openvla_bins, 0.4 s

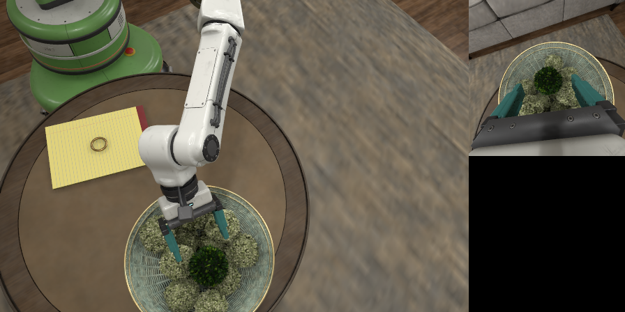R -70 177 736, 23 86 44, -89 37 -26, 94. Camera 980, 7 -45 -89

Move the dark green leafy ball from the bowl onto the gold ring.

130 142 140 132 124 124 255
